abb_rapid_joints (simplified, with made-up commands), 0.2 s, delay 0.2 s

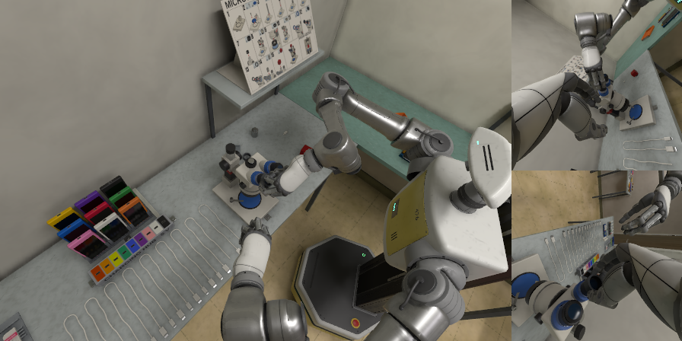R joints 92 35 -62 128 54 -87 13, 559 74 323, 68 -25 -69, 19 97 -16, 29, tips 15 28 134, 26 73 135, 6 73 135, -11 46 60. L joints 37 61 12 117 116 -81 -40, 548 279 339, 37 -40 -84, 6 91 -41, 48, tips 13 -19 134, 25 -83 135, 7 -83 135, -11 -44 71. Torso joints 683. Base. Camera 501 492 995, 13 -54 -83, -94 -34 7
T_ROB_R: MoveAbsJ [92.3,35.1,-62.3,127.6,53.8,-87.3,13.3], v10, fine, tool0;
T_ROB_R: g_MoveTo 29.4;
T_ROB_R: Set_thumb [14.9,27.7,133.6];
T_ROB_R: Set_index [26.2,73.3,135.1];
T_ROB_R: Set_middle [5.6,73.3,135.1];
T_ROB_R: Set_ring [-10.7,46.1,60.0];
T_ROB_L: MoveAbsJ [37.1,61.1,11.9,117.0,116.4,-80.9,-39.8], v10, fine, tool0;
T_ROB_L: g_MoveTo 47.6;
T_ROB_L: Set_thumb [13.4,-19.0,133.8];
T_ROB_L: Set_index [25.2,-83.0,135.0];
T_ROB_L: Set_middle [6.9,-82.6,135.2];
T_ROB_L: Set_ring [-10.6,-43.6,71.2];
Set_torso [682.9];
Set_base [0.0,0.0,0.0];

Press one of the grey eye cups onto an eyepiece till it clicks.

T_ROB_R: MoveAbsJ [93.1,34.7,-61.8,128.1,54.6,-88.4,14.3], v30, fine, tool0;
T_ROB_R: g_MoveTo 31.0;
T_ROB_R: Set_thumb [14.9,26.9,133.6];
T_ROB_R: Set_index [26.5,74.0,135.0];
T_ROB_R: Set_middle [5.1,73.8,135.1];
T_ROB_R: Set_ring [-10.7,46.1,59.9];
T_ROB_L: MoveAbsJ [36.8,61.3,12.4,117.4,116.7,-80.9,-39.7], v10, fine, tool0;
T_ROB_L: g_MoveTo 47.4;
T_ROB_L: Set_thumb [13.1,-18.3,133.8];
T_ROB_L: Set_middle [6.9,-81.8,135.1];
T_ROB_L: Set_ring [-10.5,-43.6,71.3];
Set_base [0.0,0.2,0.0];
